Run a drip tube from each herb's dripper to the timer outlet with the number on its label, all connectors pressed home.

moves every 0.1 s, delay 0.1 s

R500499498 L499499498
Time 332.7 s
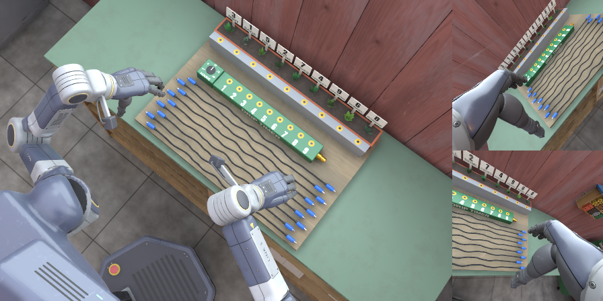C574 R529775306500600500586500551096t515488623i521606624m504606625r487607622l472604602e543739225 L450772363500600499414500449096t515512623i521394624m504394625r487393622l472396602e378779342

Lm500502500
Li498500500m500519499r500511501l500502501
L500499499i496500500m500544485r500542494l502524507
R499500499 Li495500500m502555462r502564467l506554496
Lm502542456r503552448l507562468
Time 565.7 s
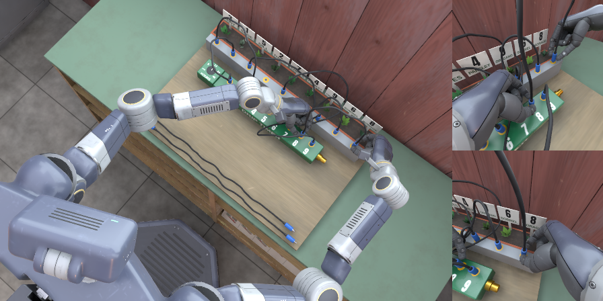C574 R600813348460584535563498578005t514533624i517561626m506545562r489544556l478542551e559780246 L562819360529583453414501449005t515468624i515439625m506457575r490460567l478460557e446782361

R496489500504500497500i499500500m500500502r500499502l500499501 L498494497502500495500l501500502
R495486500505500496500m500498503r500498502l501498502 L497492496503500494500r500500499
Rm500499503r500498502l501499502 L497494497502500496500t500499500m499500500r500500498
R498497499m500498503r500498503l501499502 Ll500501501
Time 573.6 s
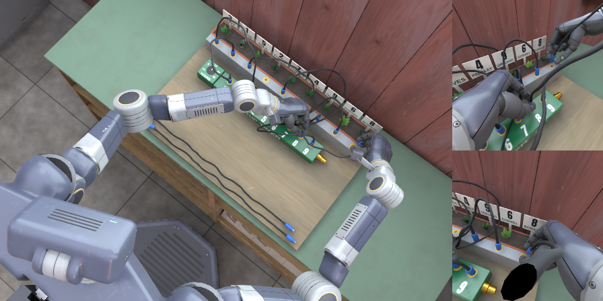C574 R600812348468588536562491578008t515531624i515563626m507544574r490540566l479539560e558781244 L561817360536582455415509449000t516463625i516446626m507455563r489458556l478458551e442785362

R502499499497500497500
hold
R499500500500500499500
hold
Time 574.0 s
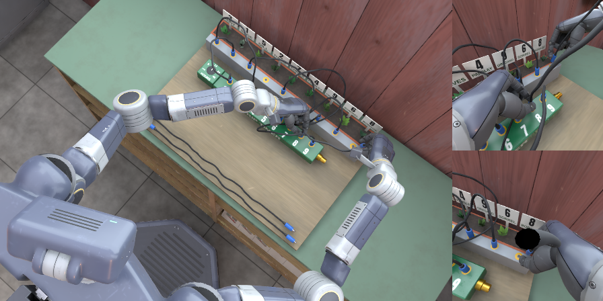C574 R602812347472591532562492578008t515531624i515563626m507544574r490540566l479539560e559779245 L561817360536582455415509449000t516463625i516446626m507455563r489458556l478458551e442785362

hold
hold
hold
L498509499
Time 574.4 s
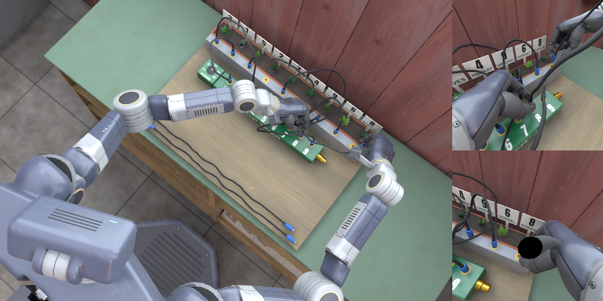C574 R602812347473591532562491578008t515531624i515563626m507544574r490540566l479539560e559780244 L561817360536582455415509449000t516463625i516446626m507455563r489458556l478458551e442785362

L498510499
L497513499
L497516499
L497519500
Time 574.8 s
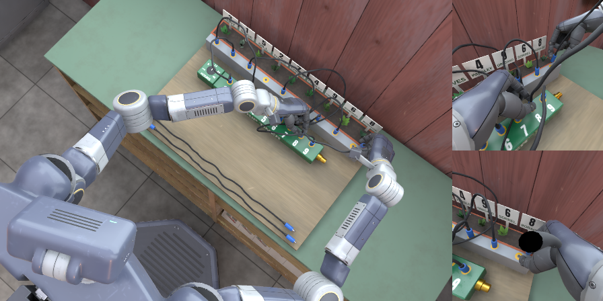C574 R602812347473591532562491578008t515531624i515563626m507544574r490540566l479539560e559780244 L561818360536582455415510449000t517463625i516446626m507455563r489458556l478458551e442785361

L497521499
L497521499
L495523499
L495523499t498492497i502510497m500500501r500500501
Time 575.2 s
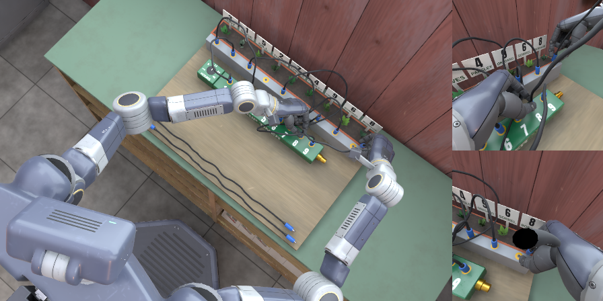C574 R602812347473591532562491578008t515531624i515563626m507544574r490540566l479539560e559779244 L562819360537582455415510448000t518463625i516446626m507455563r489458556l478458551e442786361

Lt497492497m500500502r500500502l501500501
Lm500501503l501501502
hold
Lm500501503r500500502
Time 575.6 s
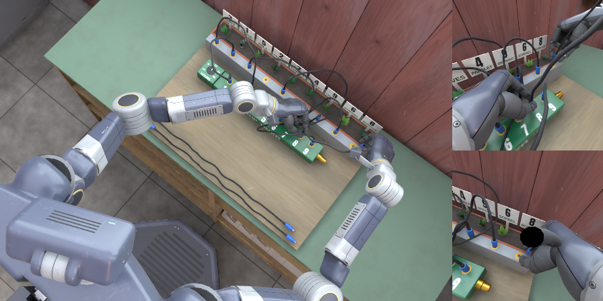C574 R602812347473591532562491578008t515531624i515563626m507544574r490540566l479539560e559780244 L561819360538581455415511449000t520463624i517445626m507455564r490458558l479459552e442787361

hold
hold
L498512498
L500501497l500500501
R502500501499500499500 L500498497t496495498i500508497m500500502r500501501
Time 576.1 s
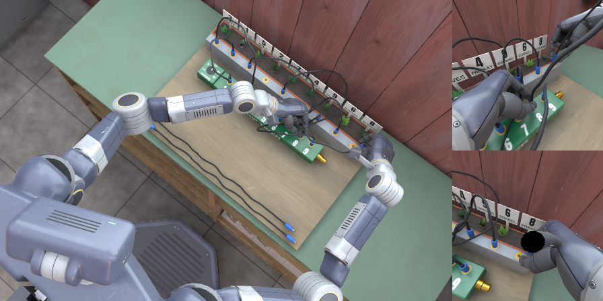C574 R602812347473591532562491578008t515531624i515563626m507544574r490540566l479539560e559780244 L561819360537582456415510449000t519462624i517445627m507456566r490458559l479459553e442786361

R503499500498500498500 Lt497499499i499500498m499500505r500502503l501502503e502495502
R503498499498500498500 L498496498t498503500i499494499m499500506r500501503l501502503
R503499498498500497500 L498493499t498504500i499493499m500500506l501501503
R503500499498500497500 L498493499t498504500i499493500m500500503r500500502l500500502
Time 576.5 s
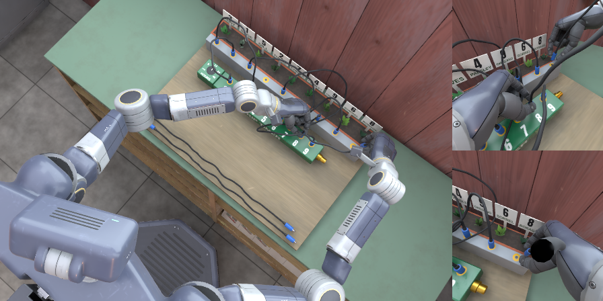C574 R604812347474592530562492578008t515531624i515563626m507544574r490540566l479539560e559778245 L562818360534583456414508449000t516464624i516444625m506457571r490460562l479461556e443784362

R502500500498500498500 Lt499502500i499494500m500500503r500500502l500500502
Lr500500502
R499499500500500499500 Lm500500501r500500502l500500502
Rt500503500i500497500 Li500498501
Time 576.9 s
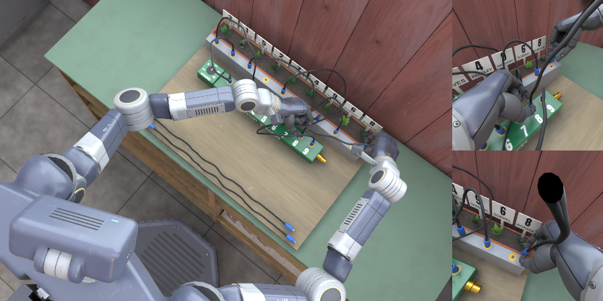C574 R605813347477593527561492579008t515531624i515563626m507544574r490540566l479539560e560777246 L562817359534583455414508449006t515468624i515438625m506456575r490459564l479461558e443784362

Rt500505500i500495500 Lm500500499
Rt500505500i500495500 Li500499501
Rt500505500i501494500
Rt500503499i500496499 Li499501500
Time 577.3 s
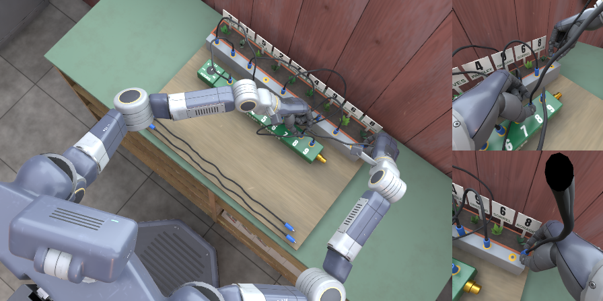C574 R605812347478593528561491578003t515534625i515560626m507544574r490540566l479539560e560777246 L562817359534583456414508449007t515468624i515437626m506456575r490459566l478461560e443784362

Rt501508497i502491497m500499499r500500498l500500499
Rt501513496i502487495m500500497r500500497l500500497 Li500501500
Ri502487496l501500497 Li500501500
Rm500500497r500500497
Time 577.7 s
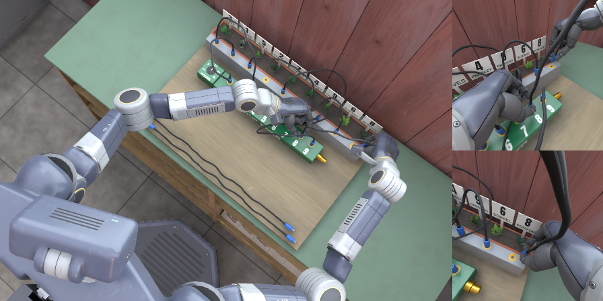C574 R605812347478593528561491578000t515535624i516558626m507544573r490540565l479539559e560777246 L562817359534583455414508449006t515468624i515438626m506456574r490459566l478461560e443784362

Ri502487496m500500497r500500497l501501497
Rt501512496m500500497
Rm500500497r500500497l500500498
Rt501513496i502486495m500500497r500501497l500500498
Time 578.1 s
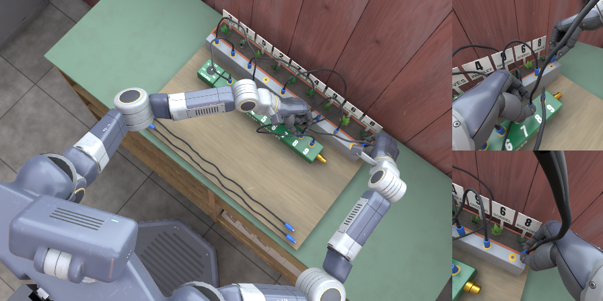C574 R605812347478593528561491578000t515536624i516558626m507544569r490540561l479540555e560777246 L562817359535583456414508449006t515468624i515439626m506456574r490459566l478461560e443784362

R498500499m500500497l500500498
hold
Rt502513496m500500497r500501498l500501498 Li500500499
R498500499
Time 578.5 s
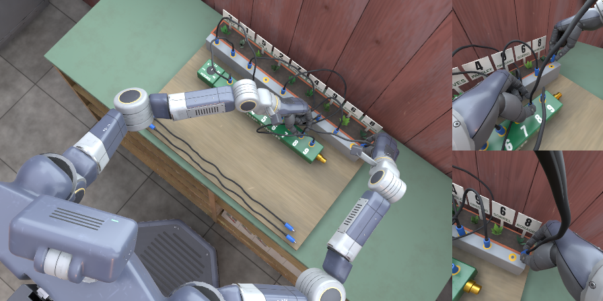C574 R605812347478593528561491578000t514536624i516558626m507544566r490541558l479540553e560777246 L562817359535583456414508449006t515468624i515439626m506456574r490459566l478461560e443784362

hold
Rm500501498r499501499l500501499
R498498499t502516494i503483493m500501499
R498496499t502518494i503481493r499502499e501496502 Li499499501
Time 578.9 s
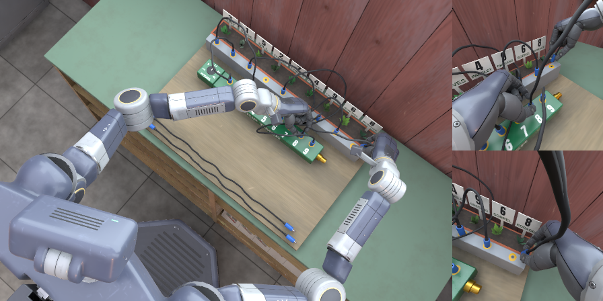C574 R605812347478593528561491578000t515536624i516558626m507545563r490541557l478541551e560777246 L562817359534583456414508449005t515468624i516440625m506456574r490459566l478461560e443784362

R498493500499500500500e502492502 Li499498501
R496489500498500500500
R493489501495500499500t502518493
R490491504491501498500
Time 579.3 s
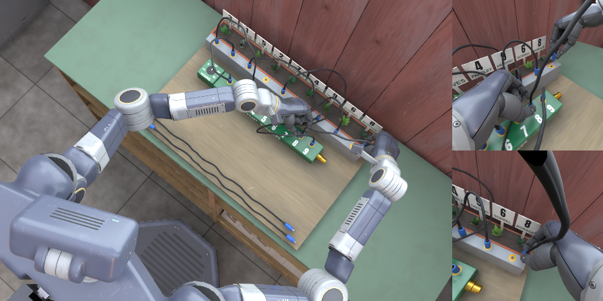C574 R605810347477594526561493579000t514536624i516558626m507545563r490543556l478541551e561775246 L562817359534583455414508449006t515468624i515438626m506456574r490459566l478461560e443784362

R487494505487501497500
R486496505486501497500
R488498504488501497500
R492500502492500498500
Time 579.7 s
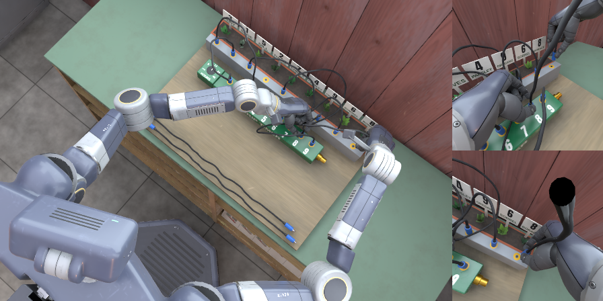C574 R600808348481598510562504578000t514537624i516558626m507545563r490543556l478541551e561768251 L562817359534583455414508449006t515468624i515438626m506456574r490459566l478461560e443784362

R496500500496500499500
R498500500
hold
Li499500500
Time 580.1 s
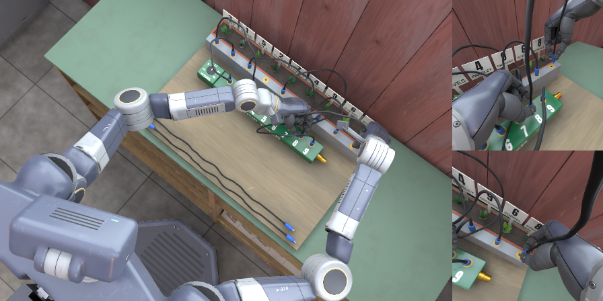C574 R599808349483599502563509577000t514537624i516558626m507545563r490543556l478541551e561765254 L562817359534583456414508449006t515468624i515438626m506456574r490459566l478461560e443784362

Li500501500
Li500501500
R498499499501500499500
R498502499505500497500
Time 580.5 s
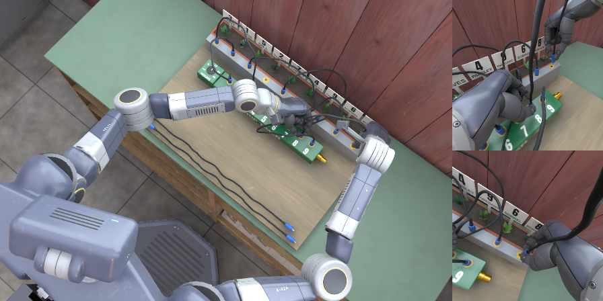C574 R599808349483599503563509577000t514537624i516558626m507545563r490543556l478541551e561765255 L562817359535583455414508449005t515468624i515439626m506456574r490459566l478461560e443784362

R497504498508500496500 Li500499500
R497505498506500498500
R498504499
R498503500
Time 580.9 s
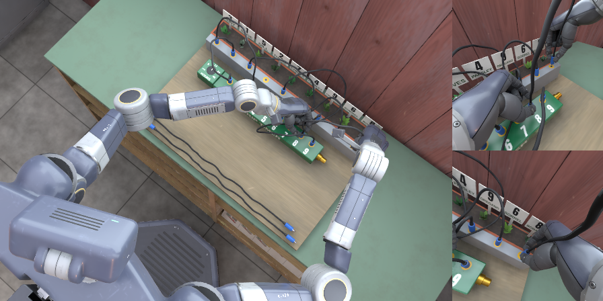C574 R598810348487599511563500578000t514537624i516558626m507545563r490543556l478541551e561770249 L562817359534583456414508449005t515468624i516439625m506456574r490459566l478461560e443784362

R499503500
R499503500
R498503499
R498503499
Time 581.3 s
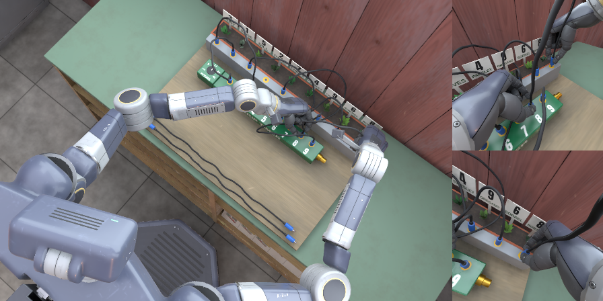C574 R598812349487598511563500578000t514537624i516558626m507545563r490543556l478541551e561771249 L562817359535583456414508449005t515468624i516439625m506456574r490459566l478461560e443784362

hold
hold
hold
hold
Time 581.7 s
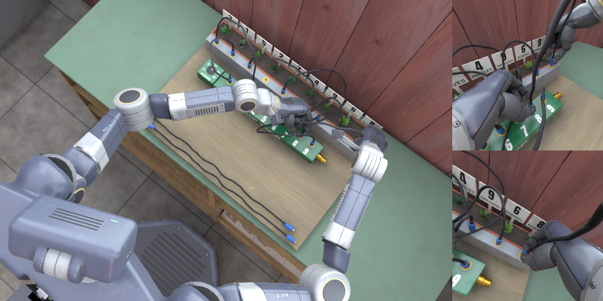C574 R598812349487598511563500578000t514537624i516558626m507545563r490543556l478541551e561771249 L562817359535583456414508449005t515468624i516439625m506456574r490459566l478461560e443784362

R499503499t503521492i504477490
R499504499t504528488i506470485
R499506498t504529487i506469484
R499507498t504529487
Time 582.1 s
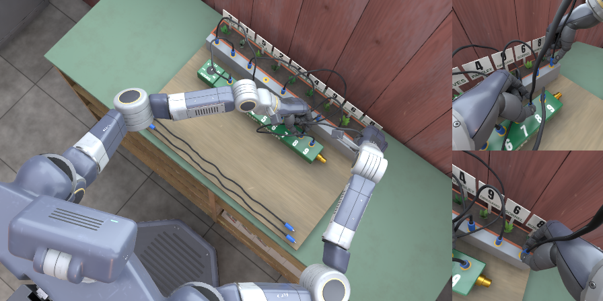C574 R598812349487598511563499578000t514538624i517557626m507545563r490543556l478541551e561771249 L562817359535583456414508449005t515468624i516439625m506456574r490459566l478461560e443784362

R499508498t505529487
R499509498
hold
Ri504478488
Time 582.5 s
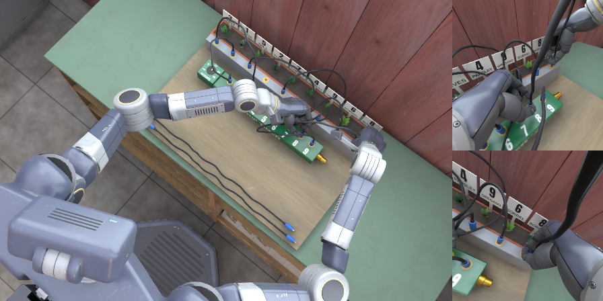C574 R598813349487598511563499578000t514542623i517550623m507546562r490543556l478541551e561772249 L561817360535583455414508449006t515468624i516439625m506456574r490459566l478461560e443784362

R500502498t501496501i499503502m499498512r501497510l501498509e501495501
R500499499i499501502e501494502
R500498499e500498503
R499499499i500496500
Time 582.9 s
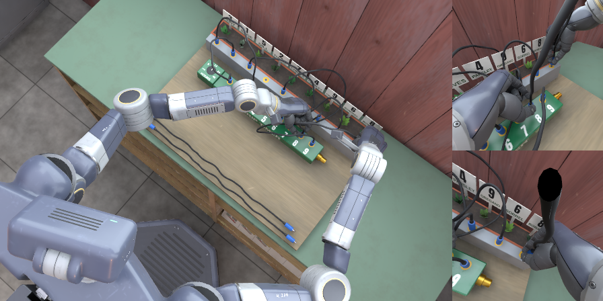C574 R598812349487598511563500578000t515538624i517552626m506543570r490540565l479539558e561770249 L562817359535583455414508449006t515468624i516439625m506456574r490459566l478461560e443784362

Rt501503500
Rt501514495i502486494m500500501r499500498l500500498
Rt503525490i505477489m501500497r500500497
Rt504528487i506473485r500500497l500500497
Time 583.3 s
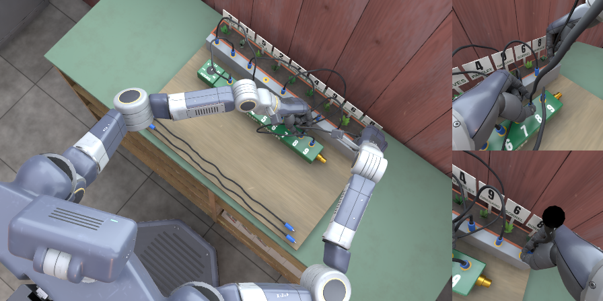C574 R598812349487598511563499578000t515539624i517549625m506543572r490540565l479539559e561770249 L562817359535583456414508449006t515468624i516439625m506456574r490459566l478461560e443784362

R499499500500500500500t504527487m500500497r500500497l501500497
Ri505474485m500500497r500500497
Rm500500497r500500497l501501498
Rm500500497r500500497l500500498
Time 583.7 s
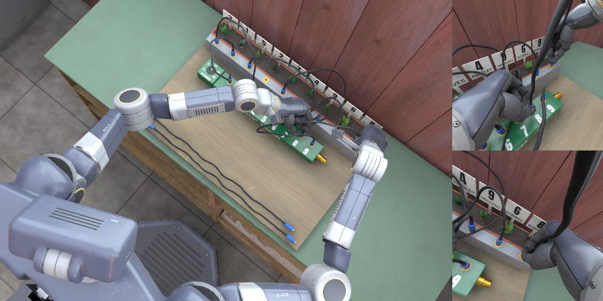C574 R598812349487598511563500578000t513540624i518547624m506544567r490540561l479540555e561770249 L562817360535583455414508449005t515468624i516439625m506456574r490459566l478461560e443784362

Rm500500497l500500498
Rr500501497l500500498
Rm500501498l500501498
hold
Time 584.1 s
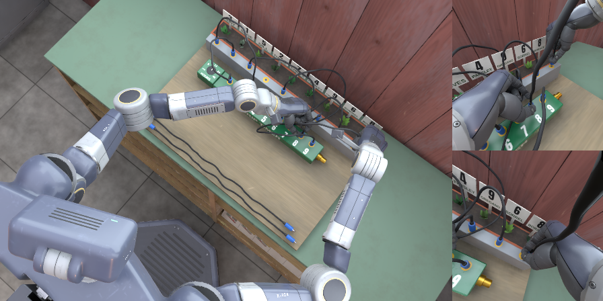C574 R598812349487598511563500578000t514540624i518547624m506544564r491540558l479540553e561770249 L562817359535583456414508449005t515468624i516439625m506456574r490459566l478461560e443784362

Rr499501499l500501499
Rt504525488i504477487
Rt503513495i502490495m500499503r500500503l500500502
Rt502498499i499507500m500498508r500501505l501498506
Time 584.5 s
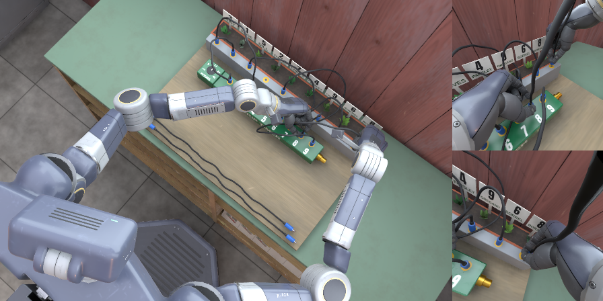C574 R598812349487598511563500578000t514540623i518548624m506545564r490541557l478541552e561770249 L562817359535583456414508449005t515468624i516439625m506456574r490459566l478461560e443784362

R499500499t501492501i497514501m500500508r500499507l500499504
Rm500500508r500499504
Ri497510501m500501507r500500502l500500502
Ri498506501m500500506r500500502
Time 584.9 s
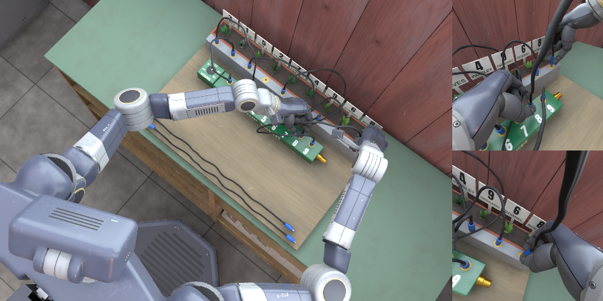C574 R599812349487598511563499578003t515533624i516560625m506544572r490540563l478540556e561770249 L562817359535583456414508449005t515468624i516439625m506456574r490459566l478461560e443784362

Rm500500505r500500502
Rr500500502l500500502
R499500499499500499500m499500501r500500501 Li499499500
R500498498499500498500i500499499
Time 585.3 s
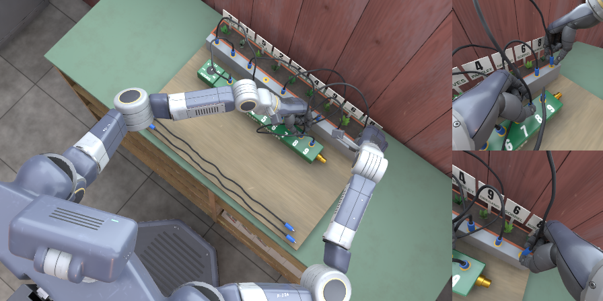C574 R599812349487599511563500578007t515532624i515565626m506544578r490541565l478540559e561770249 L562817359534583455414508449005t515468624i516439625m506456574r490459566l478461560e443784362

R500498498499500498500i500498499
R500498499499500499500i500497499m500499499
hold
Ri500499500m500499498
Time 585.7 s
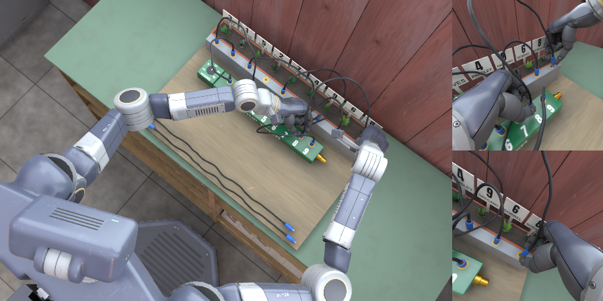C574 R599812348489599510563500578006t515532624i515562625m506544577r490541566l478540559e561769249 L562817359535583456414508449006t515468624i515439625m506456574r490459566l478461560e443784362

hold
R499499499m500500498
hold
hold
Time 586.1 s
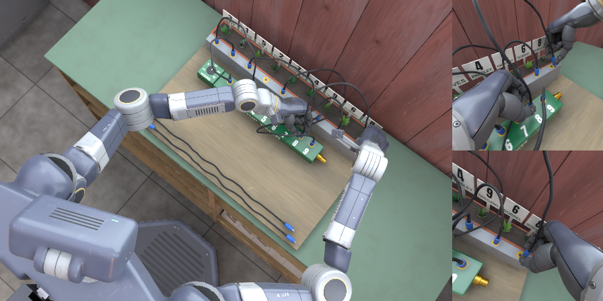C574 R599812348489599510563500578005t515532625i515561625m506543575r490541566l478540559e561769249 L562817359535583456414508449006t515468624i515439625m506456574r490459566l478461560e443784362

Rm500500499
hold
hold
Rt500497500i500503500
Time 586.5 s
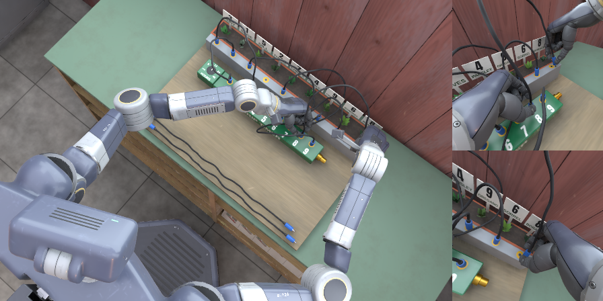C574 R600812348489599510563500578006t515532625i515561625m506544575r490541566l478540559e561769249 L562817359535583456414508449006t515468624i515439625m506456574r490459566l478461560e443784362

hold
hold
hold
R499499500500500499500
R499500499499500498500
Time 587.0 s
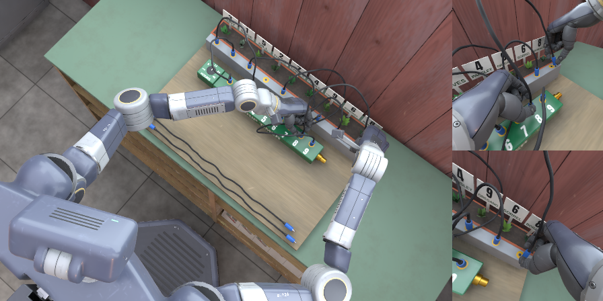C574 R599812348489599510563500578010t515529625i516564625m506543574r490541566l478540559e561769249 L562817359535583456414508449006t515468624i515439625m506456574r490459566l478461560e443784362

R500501497497500497500
R501501496497500496500
R501501497498500497500
R500500498498500498500
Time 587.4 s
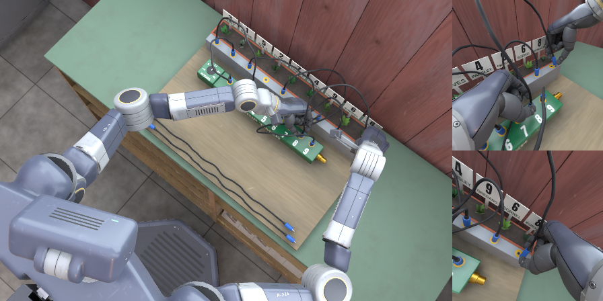C574 R600812347493600506563499578010t515529625i516564625m506543574r490541566l478540559e562769249 L562817359535583456414508449006t515468624i515439625m506456574r490459566l478461560e443784362

R499499499499500499500
hold
hold
R498500499
Rt500505500i500497500
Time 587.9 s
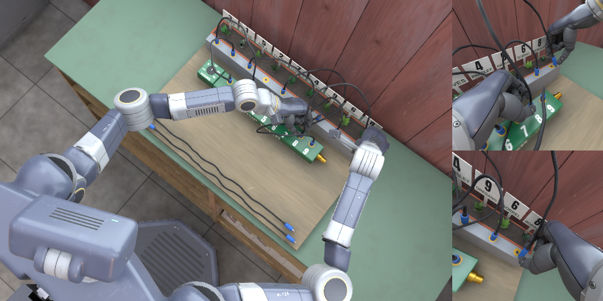C574 R601813347495600505563500578010t515529625i516564625m506543574r490541566l478540559e562768249 L562817359535583456414508449006t515468624i515439625m506456574r490459566l478461560e443784362

R498500500t500506500
Rt500506500i500496500
Rt500503500i500496500
Rt500504499
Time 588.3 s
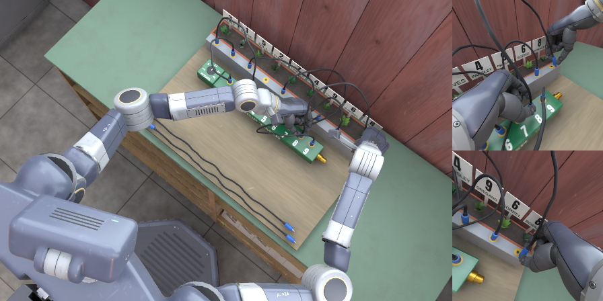C574 R601813347495600505563499578005t515533625i516562625m506543574r490541566l478540559e562769249 L562817359535583456414508449006t515468624i515439625m506456574r490459566l478461560e443784362

Rt501510497i501492497m500500498r500500498l501500498
Rt502515496i502488496m500500497r500500497
Rm500500497l501500497
Rm500500497r500500497
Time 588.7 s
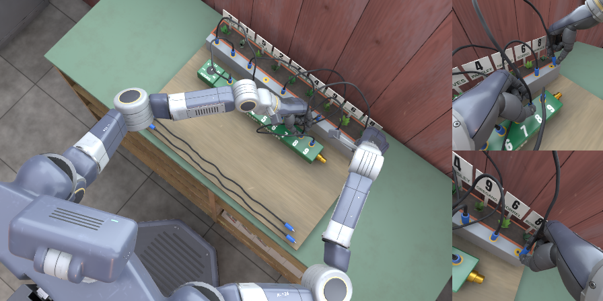C574 R601813347495600505563500578002t515535624i516559625m506543573r490541564l479540558e562769249 L562817359535583456414508449006t515468624i515439625m506456574r490459566l478461560e443784362

Rt501512496m500500497r500500497l501500498
Rm500500497l500500498
Rm500500497r500500497l500500498
hold
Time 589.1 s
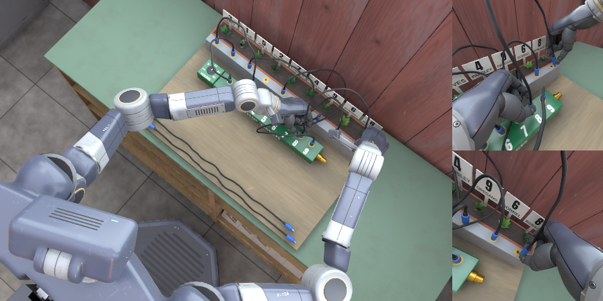C574 R601813347495600505563500578001t515536625i516560625m506544569r490540561l479540555e562769249 L562817359535583456414508449006t515468624i515439625m506456574r490459566l478461560e443784362

Rt502514495i502487495m500500497r500501497l500501498
R498498499t503522492i504480492m500500497l500501498
R498497500t503523491i504479491
R499495500501500499500m500501498r499501499l500501498
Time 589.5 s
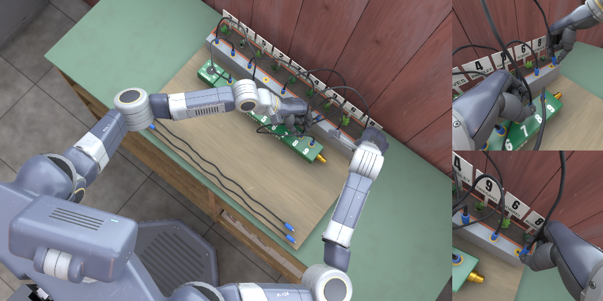C574 R600813347494600505563500578001t515536624i517559625m506544566r490541558l479541553e562769249 L562817359535583456414508449006t515468624i515439625m506456574r490459566l478461560e443784362

R498493500502500498500i499480491m500501498r499501499
R496493500504500497500t507522491
R495495501506500495500
R496497500506500495500t512522491r500501499
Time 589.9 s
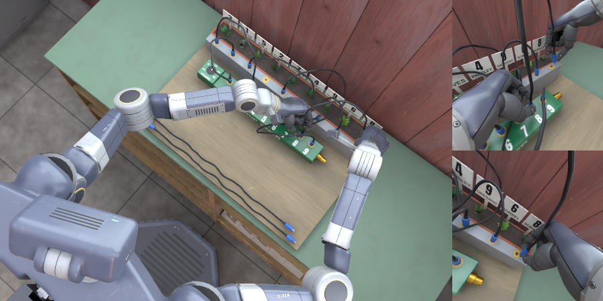C574 R600811347497600508563495578000t509538624i520557625m506545563r490542557l478541551e562769247 L562817360535583456414508449006t515468624i515439625m506456574r490459566l478461560e443784362

R497498500504500497500
R498499500502500499500
R498499501501500499500t512523491i501481492
Li499500500
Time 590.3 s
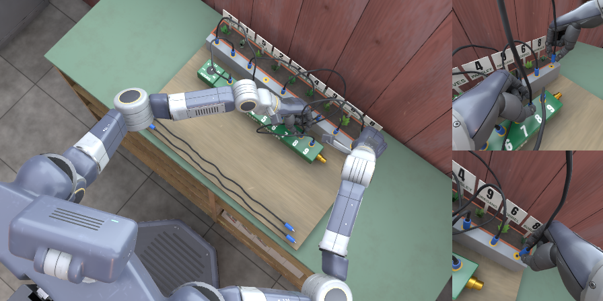C574 R600810348502599515562487577000t513536624i519558624m506545563r490543556l478542551e562771244 L562817359534583456414508449006t515468624i515439625m506456574r490459566l478461560e443784362

Rt507521492i500484494 Li499500500
Li499500500
Rt502521492i500483493 Li500499500
Li500499500
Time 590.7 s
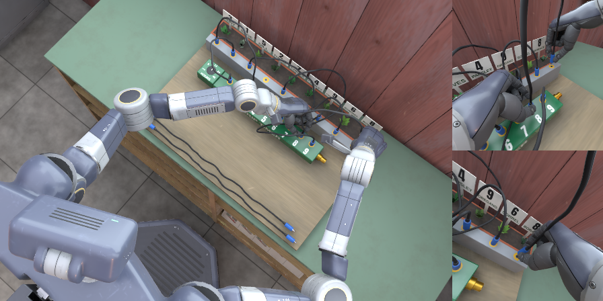C574 R600810348503599515562487577000t520536625i517559625m506545563r490543556l478542551e562771244 L562817359535583456414508449006t515468624i515439625m506456574r490459566l478461560e443784362

Rt499520492i502482493 Li500499500
Rt498516494i501485494 Li500499500
R499498498t497510496i500491497m500501499r500501499 Li499500500
R500496496t497508497i500494498 Li499500500
